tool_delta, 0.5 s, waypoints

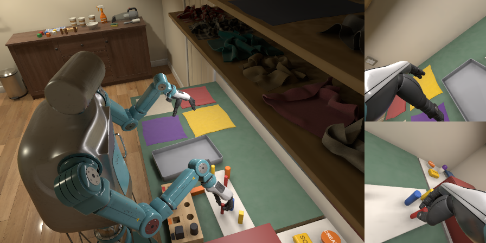R 116 962 670, 0 100 0, 86 0 -50, 7, tips 16 35 124, 21 57 125, 4 57 125. L -37 790 1132, 0 100 -1, -89 0 -45, 96, tips 15 12 123, 21 -106 124, 4 -106 125. Base. Camera 1033, -4 60 80, 100 6 0

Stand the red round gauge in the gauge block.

R500500484500500498493t500506498i500496499m500496498
